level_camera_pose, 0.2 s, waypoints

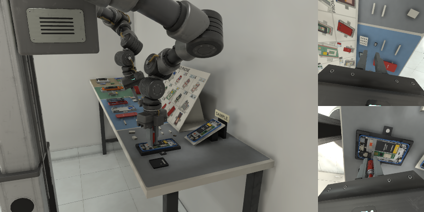R -25 387 817, 0 100 0, 72 0 69, 15. L -95 298 1141, 32 94 15, -90 35 -26, 22. Base. Camera 430, 0 29 96, 100 0 0
R494597454500600500572500569015 L476574535532594515410535474022 B500500500

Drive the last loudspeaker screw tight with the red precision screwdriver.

R494597454500600500522500597000
